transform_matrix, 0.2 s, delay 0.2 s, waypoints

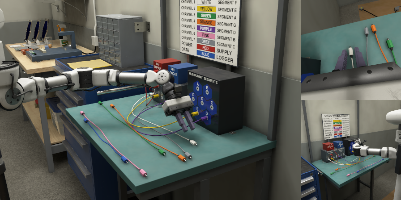R 891 -71 64, 25 -66 -71, -94 -35 -1, 23. Base. Camera 569 -1188 563, 15 94 -32, 98 -17 -4
matrix: 0.242 -0.937 0.252 0.891 -0.662 -0.350 -0.663 -0.071 0.709 -0.006 -0.705 0.064; gripper: 0.023
base: 0.000 0.000 0.000

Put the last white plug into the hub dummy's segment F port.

matrix: 0.229 -0.944 0.238 0.893 -0.668 -0.331 -0.666 -0.071 0.708 -0.007 -0.706 0.051
